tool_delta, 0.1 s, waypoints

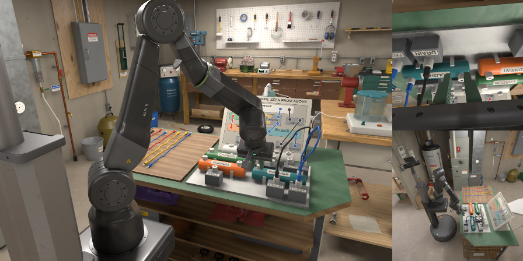R 205 434 850, 22 83 52, -93 0 38, 21. Base. Camera 1445, -1 33 94, 100 2 0

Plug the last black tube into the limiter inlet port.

R498561509500514500500 B500500500
